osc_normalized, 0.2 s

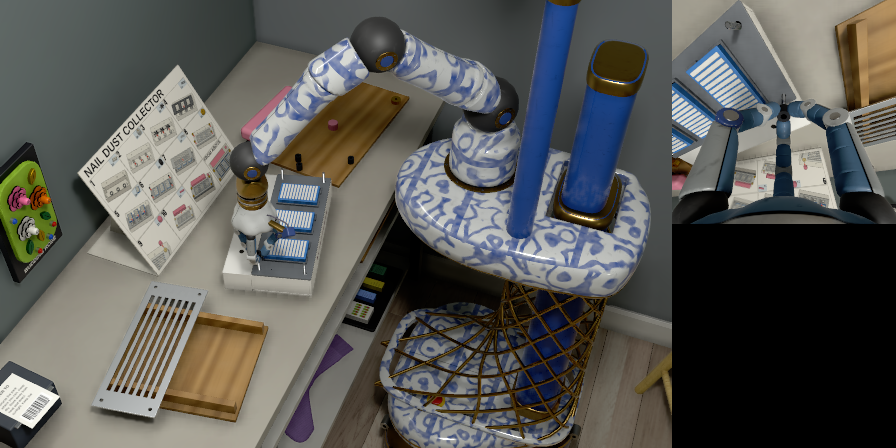R 435 336 110, 2 0 -100, 71 71 1, 11, tips 0 -14 145, 12 6 145, -12 6 145. Base. Camera -214 1438 1462, 28 -65 -71, -92 -38 -1

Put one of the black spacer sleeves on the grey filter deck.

[0.002, 0.002, -0.030, 0.000, 0.000, 0.000, 1.00, 0.000, 0.000, 0.000, 0.000, 0.000, 0.000, 0.000, 0.000, 0.000, 0.000, 0.000, 0.000]
